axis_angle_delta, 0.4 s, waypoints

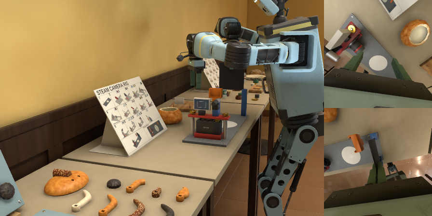R 270 -81 1131, 1 0 -100, -26 -96 0, 2. L 456 217 1082, 0 -1 -100, 34 -94 1, 82. Base. Camera 381 2009 1376, 13 -97 -22, -99 -13 -2

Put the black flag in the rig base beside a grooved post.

right position: -0.1 0.0 -5.7; rotation: 0.98 0.18 0.01 0.5; gripper: 0.0
left position: 0.0 0.0 0.0
base: 0.0 0.0 0.0
